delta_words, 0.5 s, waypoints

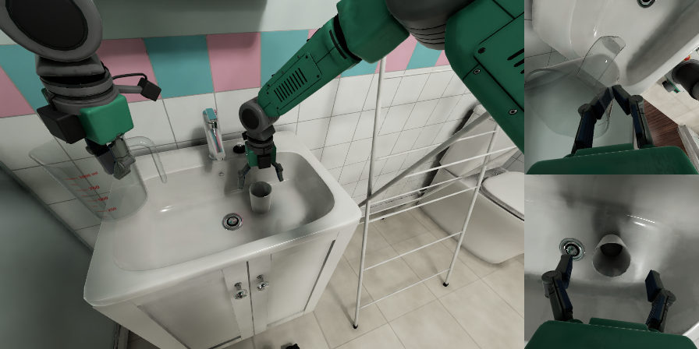R -4 429 449, 0 100 0, 97 0 26, 104. L -240 223 265, -21 97 9, 89 23 -39, 6. Base. Head -15 41. Camera 543, 0 66 75, 100 0 0

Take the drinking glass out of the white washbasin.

R left 1 down 67 near 2 tipaway 0 L right 0 tipaway 0 close 6
